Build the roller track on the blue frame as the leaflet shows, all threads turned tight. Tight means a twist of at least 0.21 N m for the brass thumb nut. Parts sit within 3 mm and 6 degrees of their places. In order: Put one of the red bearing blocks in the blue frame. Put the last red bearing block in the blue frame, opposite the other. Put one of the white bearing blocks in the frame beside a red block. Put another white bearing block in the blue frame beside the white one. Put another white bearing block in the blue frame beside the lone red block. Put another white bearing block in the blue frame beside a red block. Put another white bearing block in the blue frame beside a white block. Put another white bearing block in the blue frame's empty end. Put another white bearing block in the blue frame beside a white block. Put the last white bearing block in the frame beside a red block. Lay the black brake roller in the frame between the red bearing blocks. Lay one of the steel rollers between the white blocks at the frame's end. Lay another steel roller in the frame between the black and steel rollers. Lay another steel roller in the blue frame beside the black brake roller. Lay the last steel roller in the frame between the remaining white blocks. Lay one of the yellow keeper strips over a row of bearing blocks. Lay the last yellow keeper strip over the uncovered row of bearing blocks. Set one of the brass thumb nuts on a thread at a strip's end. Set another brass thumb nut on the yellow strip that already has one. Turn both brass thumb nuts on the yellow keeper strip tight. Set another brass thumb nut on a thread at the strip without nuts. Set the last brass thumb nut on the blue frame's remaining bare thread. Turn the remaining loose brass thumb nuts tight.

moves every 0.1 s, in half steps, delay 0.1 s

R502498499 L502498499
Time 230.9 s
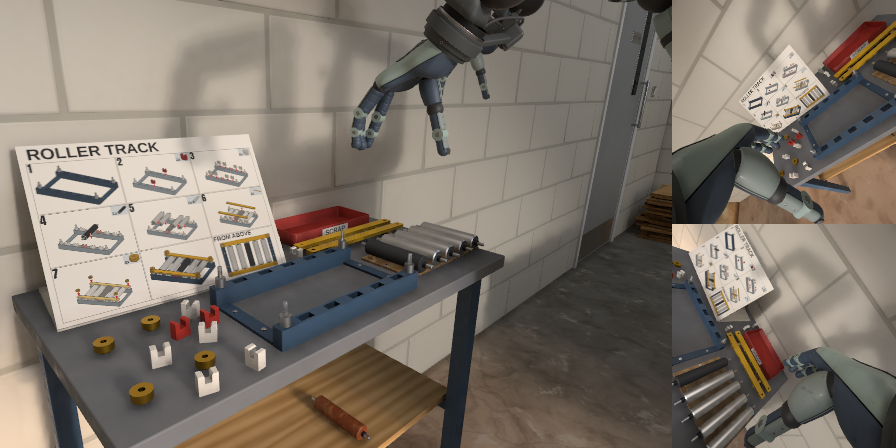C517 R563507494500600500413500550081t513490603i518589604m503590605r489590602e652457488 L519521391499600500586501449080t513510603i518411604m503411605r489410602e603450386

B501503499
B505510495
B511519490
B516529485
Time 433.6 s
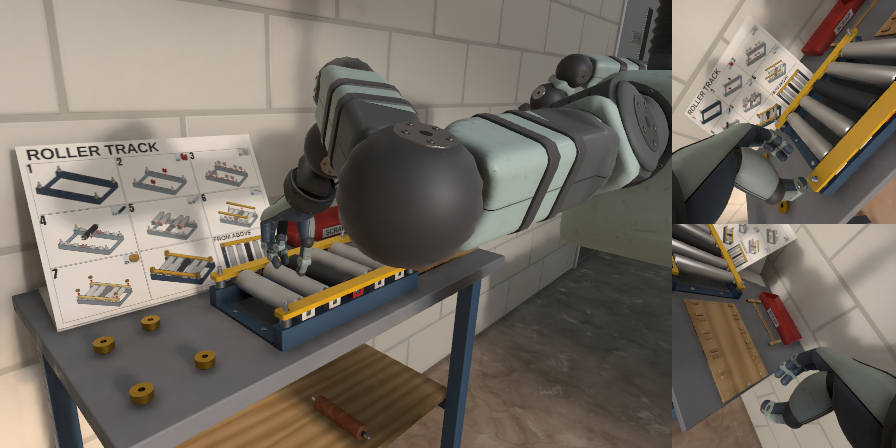C517 R592553517500600500409500542031t513518604i520561605m506561605r492534555e679499510 L484566405500600500571500429031t512483604i520439605m505439606r492466555e512521323

R566482561500490500500
R545486545501494499500
R527492527501496499500
R514496511
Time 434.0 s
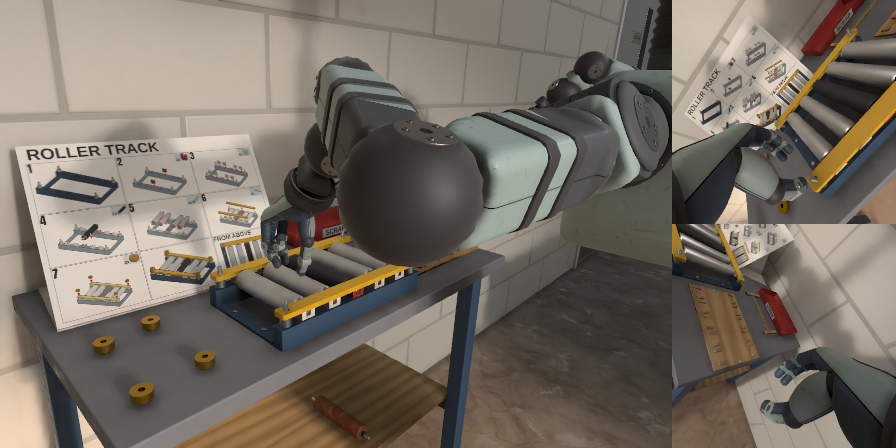C517 R604550528499600500406499535031t513518604i520561605m506561605r492534555e689513505 L484566405500600500571500429031t512483604i520439605m505439606r492466555e512521324

hold
hold
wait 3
R500498497 L500500497
hold
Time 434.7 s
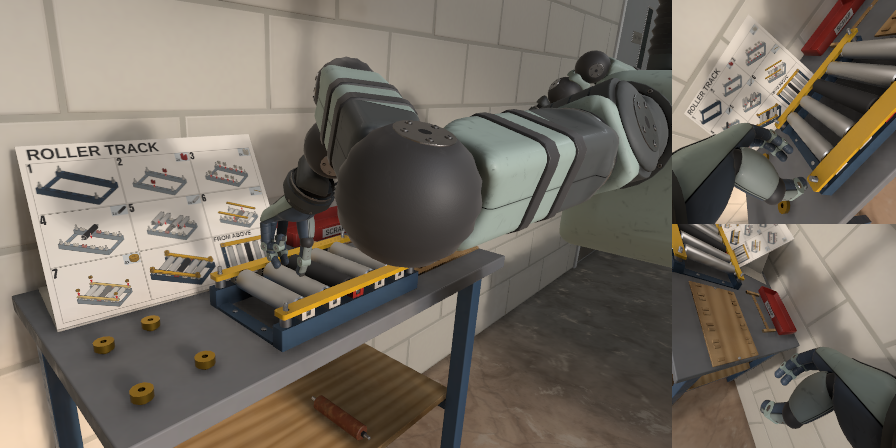C517 R605550529499600500406500535031t513518604i520561605m506561605r492534555e690514505 L484566405500600500571500429031t512483604i520439605m505439606r492466555e512521323

R500500497
hold
hold
R501498499 B500501500
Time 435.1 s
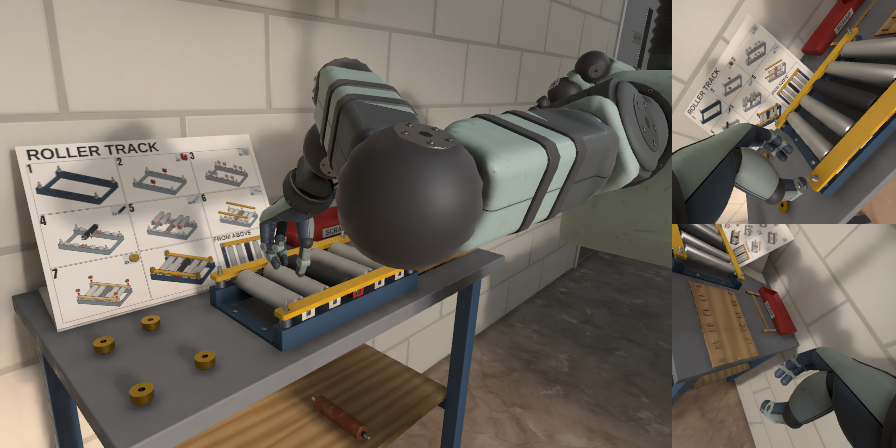C517 R605550529499600500406500535031t513518604i520561605m506561605r492534555e690514505 L484566405500600500571500429031t512483604i520439605m505439606r492466555e512522323

B499507500
B498519500
B496533501
R494494489501498499500 B495545501
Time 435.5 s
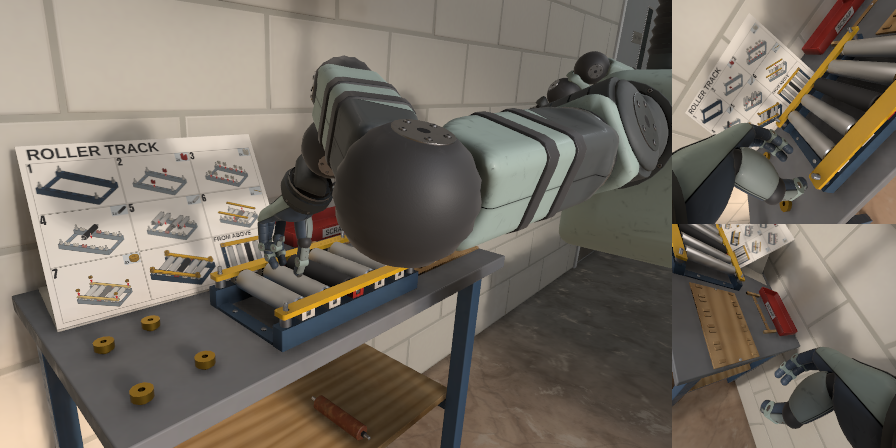C517 R603550526499600499406499535031t513518604i520561605m506561605r492534555e685514499 L482566402499600499571500429031t512483604i520439605m505439606r492466555e507522318

B493554501
B493560501
B493563501
B493561501
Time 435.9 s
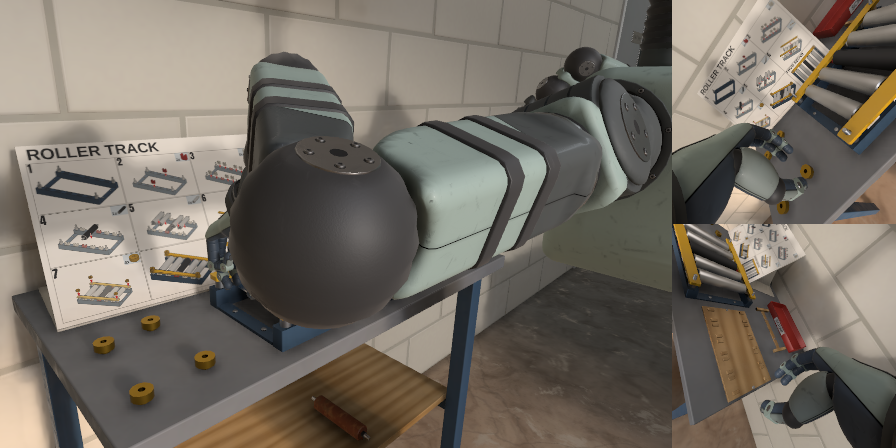C517 R589550509500600500406500534031t513518604i520561605m506561605r492534555e674514486 L468566384500600500571500429031t512483604i520439605m505439606r492466555e497522303

B493556501
B494549501
R504500501 B496538501
B497525501
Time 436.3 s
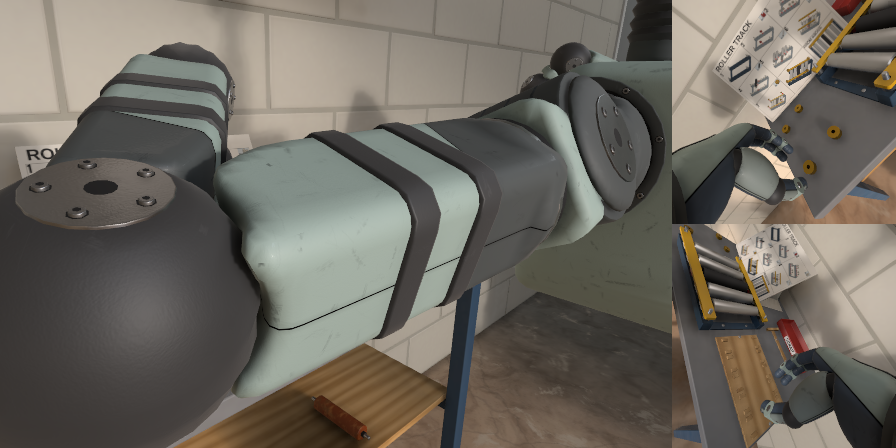C517 R574550489500600500406500534031t513518604i520561605m506561605r492534555e658514467 L453567365500600500571500430031t512483604i520439605m505439606r492466555e482522284

B498511500
hold
hold
hold
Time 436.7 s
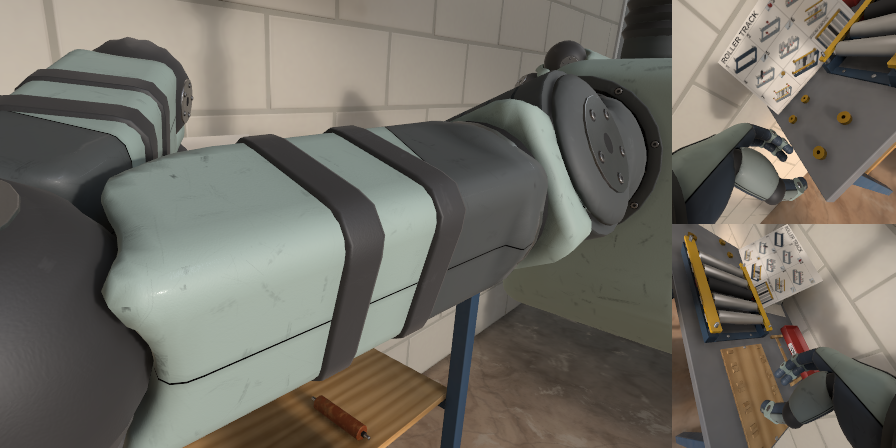C517 R570550485500600500406500533031t513518604i520561605m506561605r492534555e654514461 L449566359500600500571500430031t512483604i520439605m505439606r492466555e477521279

hold
hold
hold
hold
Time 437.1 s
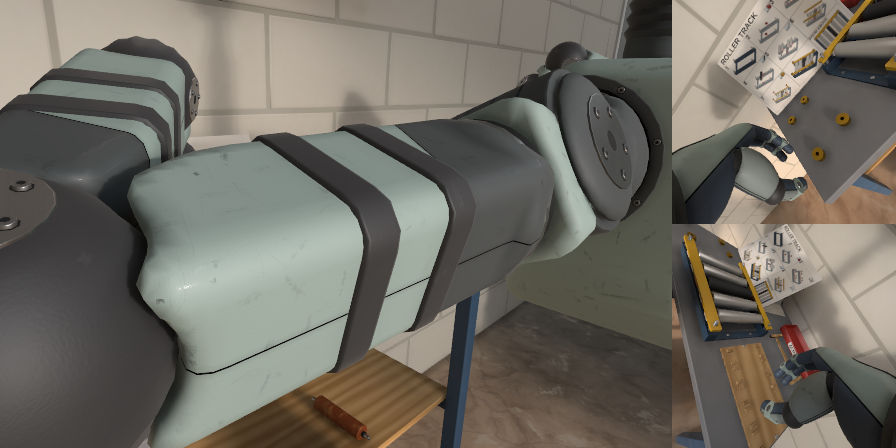C517 R570550485500600500406500534031t513518604i520561605m506561605r492534555e654514462 L449566360500600500571500430031t512483604i520439605m505439606r492466555e478522279

hold
L504500504500508500500t500503500i500497500m500496499
L506504511500518500500t500506500i500493500m500493499
L508510526500536500500t500507501i500493500m500492500
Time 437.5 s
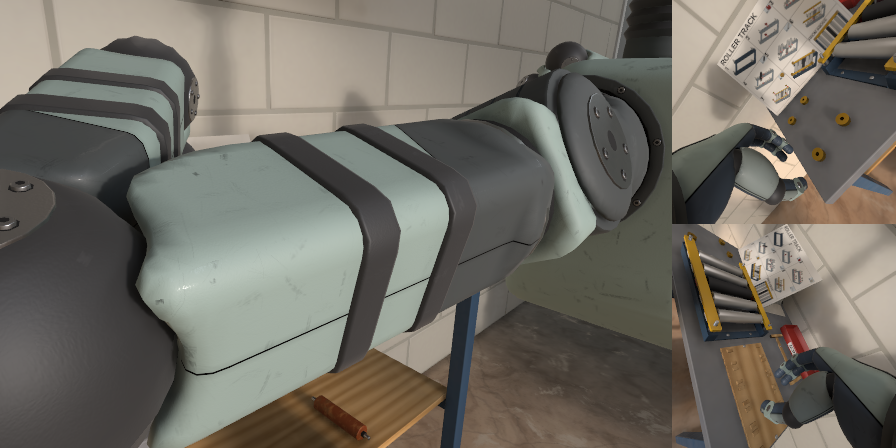C517 R570550485500600500406500533031t513518604i520561605m506561605r492534555e654514461 L450566360500600500568500427034t512484604i520437605m505437605r492466555e478522279

L512514538500554500500i500495500m500495500
L515516550500570500500t501503500
L518518558501580499500
L519520562501586499500
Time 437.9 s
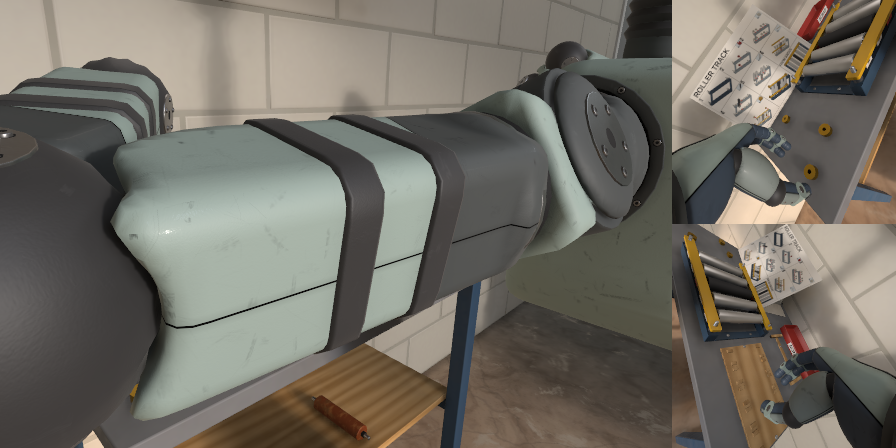C517 R570550485500600500406500534031t513518604i520561605m506561605r492534555e654514461 L452570369500600499533499405046t512490605i520431605m505431605r492466555e474513283

L519522562501586499500e457426582
L518526561503582500500e457440596
L518532555503576500500
L514542540501558499500
